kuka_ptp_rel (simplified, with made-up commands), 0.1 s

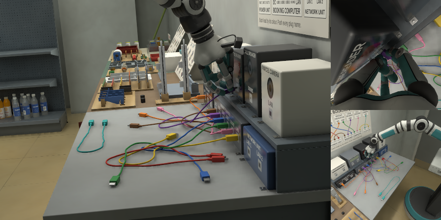R joints -25 60 60 -5 35 -140, 794 328 144, 41 13 -90, -90 23 -37, 29, tips 0 28 100, 12 -4 147, 14 20 149, -12 8 144, -15 -4 148. Torso joints 710. Base. Camera 565 -905 379, 4 97 -23, 100 -6 -7

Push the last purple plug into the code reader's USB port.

GRIP(13.5)
